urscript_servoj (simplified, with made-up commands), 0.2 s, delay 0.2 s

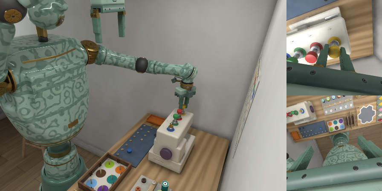R joints 149 -1 -104 57 -90 137 -173, 382 11 712, 6 0 -100, 0 -100 0, 110. L joints 65 48 -49 64 107 -121 -161, 540 442 280, 1 -1 -100, 50 86 0, 27. Torso joints 429. Base. Camera 801 -520 847, -42 78 -46, 87 50 4
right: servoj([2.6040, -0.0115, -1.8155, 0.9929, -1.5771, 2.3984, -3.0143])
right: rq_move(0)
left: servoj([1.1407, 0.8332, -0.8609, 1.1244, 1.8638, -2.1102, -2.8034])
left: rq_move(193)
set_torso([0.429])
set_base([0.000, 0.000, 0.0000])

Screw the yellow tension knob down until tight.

left: servoj([1.1427, 0.8359, -0.8664, 1.1283, 1.8646, -2.1058, -2.7470])
left: rq_move(158)
set_base([0.000, 0.000, 0.0002])
